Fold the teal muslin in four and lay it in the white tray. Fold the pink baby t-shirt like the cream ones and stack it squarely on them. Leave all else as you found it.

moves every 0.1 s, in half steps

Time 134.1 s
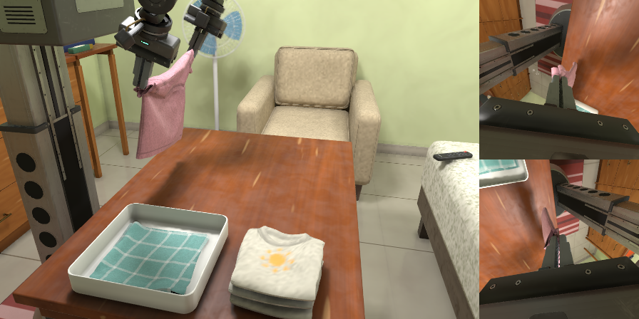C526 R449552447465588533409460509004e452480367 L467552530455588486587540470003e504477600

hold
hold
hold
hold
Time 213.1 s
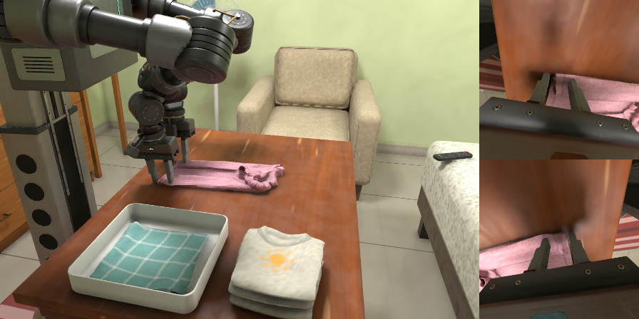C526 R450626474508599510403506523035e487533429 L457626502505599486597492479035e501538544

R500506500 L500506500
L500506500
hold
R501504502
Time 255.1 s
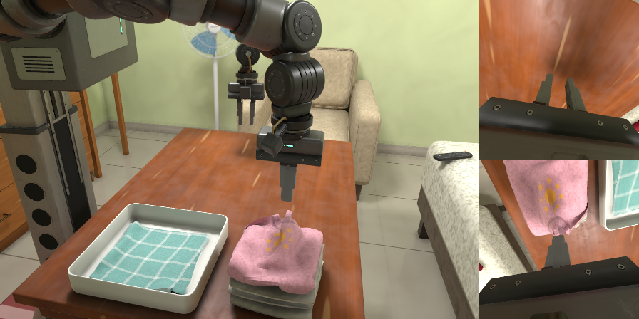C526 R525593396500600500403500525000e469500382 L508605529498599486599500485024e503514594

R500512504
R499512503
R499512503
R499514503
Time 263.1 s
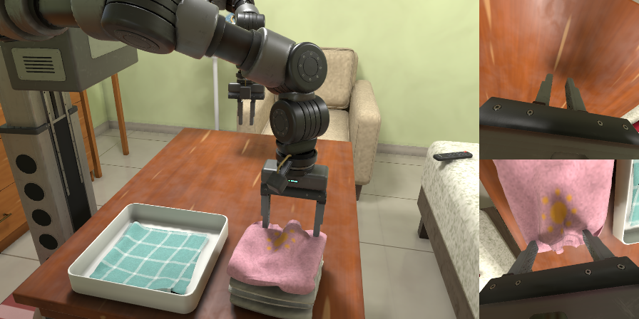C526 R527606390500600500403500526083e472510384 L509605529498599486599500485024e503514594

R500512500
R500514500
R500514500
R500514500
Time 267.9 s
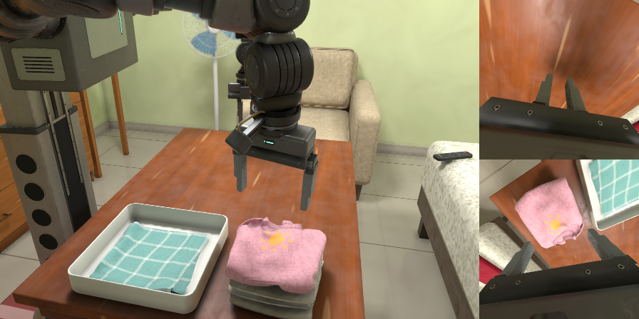C526 R515581378502599513412495547101e455498367 L508605529498599486599500485024e503514594

R471484459512524496500
R472486460512524498496
R473492462512524498500
R474496464512524498500
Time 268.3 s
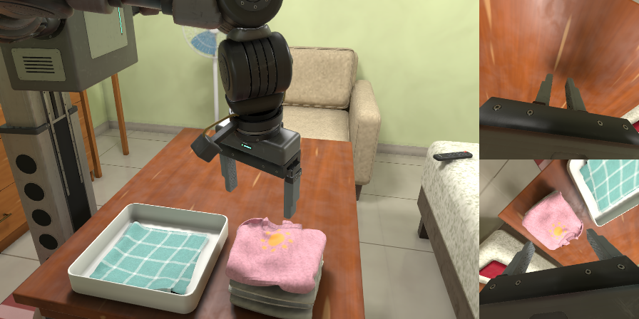C526 R510577370507598521421492561097e445498359 L508605529498599486599500485024e503514594

R473498462512524498500
R476498463512524498496
R476500463515524499500
R475502466515524499500
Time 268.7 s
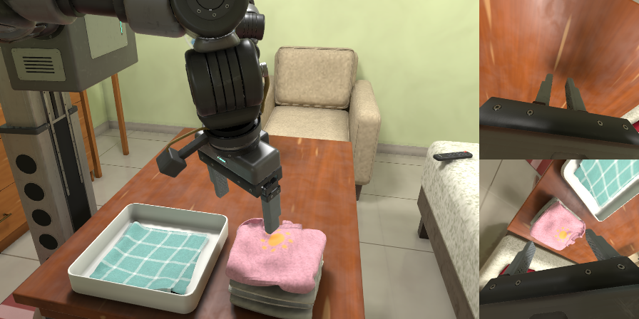C526 R504577362512595529433487573093e436501354 L508605529498599486599500485024e503514594

R476504467513522500500
R480502470511518499497
R485502476506516499500
R489502483506512499500
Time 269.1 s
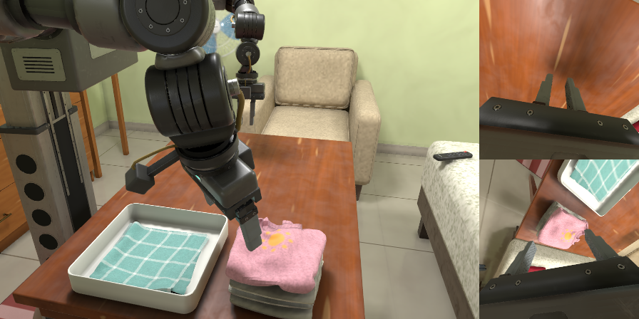C526 R500577356517593534443481580090e429503351 L508605529498599486599500485024e503514594

R494502492504506500500
hold
R500502500
hold
L498500501500500500510
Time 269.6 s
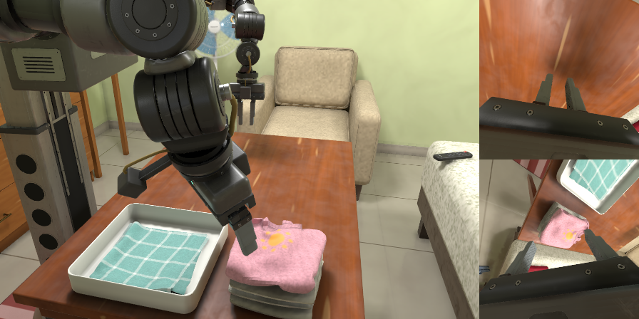C526 R499577354519592535446479582090e428504350 L509605529498599486599500485024e503514594

L497492506
L493482513500500500533
L487470523
L482460530500500500532
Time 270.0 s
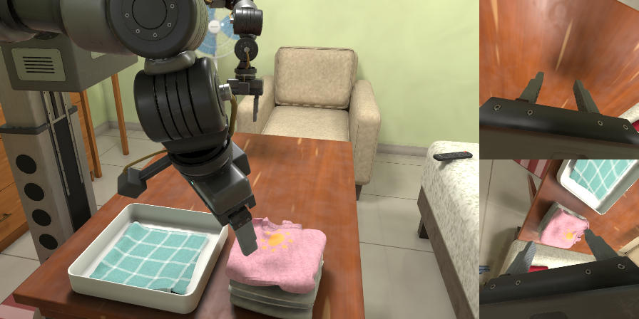C526 R499577354519592535446479582090e428504350 L507602531498599486599500485057e502511597

L481452533
L481454533500500500519
L484464525
L489478517
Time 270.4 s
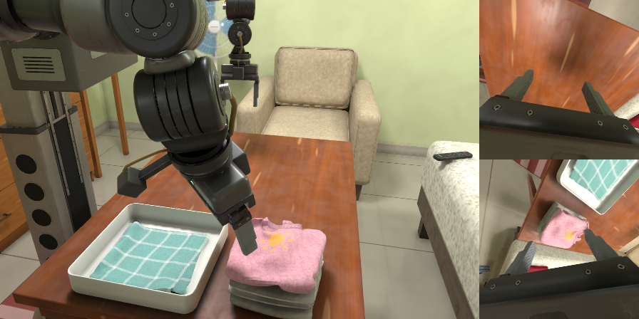C526 R499577354519592535446479582090e428504350 L503592538499599486599499485090e499505604

L496490509
L499498503
hold
hold
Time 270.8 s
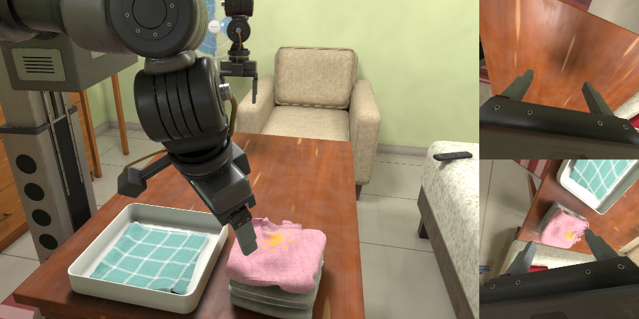C526 R499577354519592535446479582090e428504350 L502590539498599486599499485090e498504606

hold
hold
hold
hold
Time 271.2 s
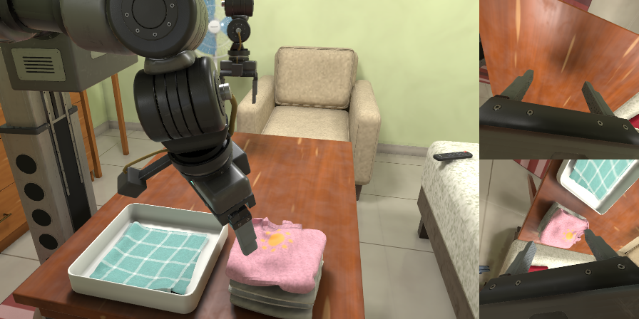C526 R499577354519592535446479582090e428504350 L502590539498599486599500485090e498504606

hold
hold
hold
hold
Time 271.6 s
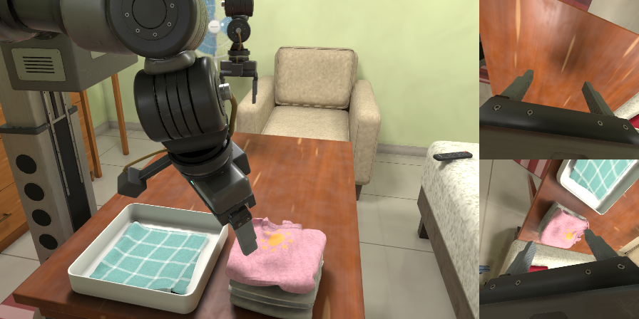C526 R499577354519592535446479582090e428504350 L502590539498599486599500485090e498504606

done
